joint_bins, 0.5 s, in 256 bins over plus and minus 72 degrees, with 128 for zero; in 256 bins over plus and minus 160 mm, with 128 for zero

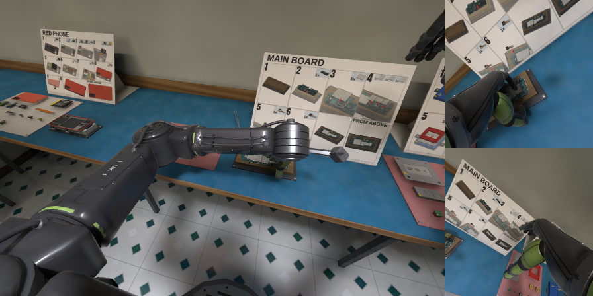R joints 113 42 -67 81 -102 101 -144, 533 -254 326, 0 0 -100, 100 0 0, 96, tips 15 -12 123, 21 106 124, 4 106 125, -13 107 122, -28 104 102. L joints 77 10 -78 100 41 -98 82, 485 -50 19, 0 0 -100, -100 0 0, 25, tips 16 -19 106, 17 -74 108, 7 -44 74, -10 -40 66, -22 -39 59. Torso joints 229. Base. Head 16 44. Camera 101 21 442, 69 20 -70, 27 -96 0

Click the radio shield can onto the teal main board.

128 128 128 128 128 128 128 255 128 128 128 128 128 128 128 128 128 128 128 128 128 128 128 126 128 127 128 126 129 128 67 128 128 128 128 128 128 128 128 128 128 128 128 128 128 128 128 128 128 128 128 128
